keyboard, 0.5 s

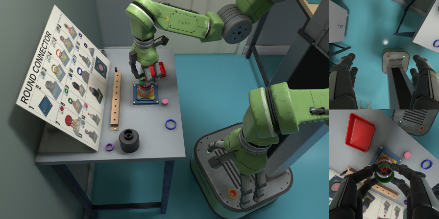R -42 655 609, 0 100 0, 63 0 -78, 26, tips 18 -20 146, 18 22 146, -18 22 146, -18 -21 146. L 185 573 235, 0 100 0, -40 0 92, 126, tips 18 74 147, 18 -74 147, -18 -74 147, -18 74 147. Base. Camera 749, 3 81 58, 100 -4 0

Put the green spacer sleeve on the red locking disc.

R> f8 s1 x15
